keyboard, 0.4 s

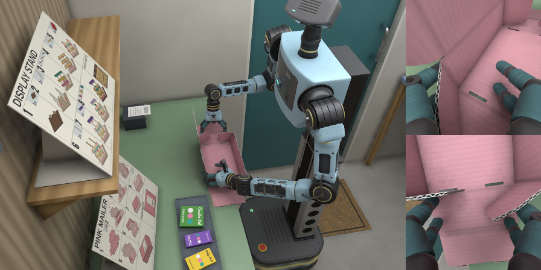R 24 1212 1227, 1 96 -28, -100 0 -3, 95, tips 18 -55 132, 19 56 131, -19 56 131, -19 -56 131. L 9 1215 986, -58 46 67, 78 8 62, 61, tips 18 39 131, 19 -39 131, -19 -39 131, -19 39 131. Base. Camera 2068, -2 70 71, 100 2 0

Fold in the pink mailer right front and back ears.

R> d11 s49 q4 x1 L> x3 ring 0 1 1
